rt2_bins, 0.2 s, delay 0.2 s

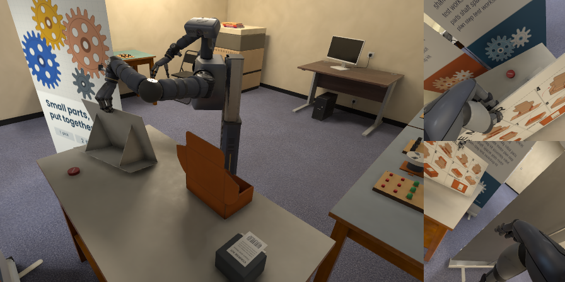R 359 -330 1082, 11 8 -99, 81 57 14, 96, tips 15 -12 123, 21 106 124, 4 106 126, -12 107 121, -28 101 104. L 535 283 1079, -10 -14 -99, -58 -79 17, 0, tips 16 -37 124, 22 -49 125, 5 -49 125, -12 -49 121, -26 -49 108. Base. Camera 96 1446 1559, -6 -87 -49, -100 5 3

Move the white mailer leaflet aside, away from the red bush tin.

0 128 128 128 128 128 128 0 128 128 128 128 128 128 128 128 128 128 128 128 128 128 128 123 119 139 128 127 118 255 128 128 128 128 128 128 128 128 128 128 128 128 128 128 128 128 128 128
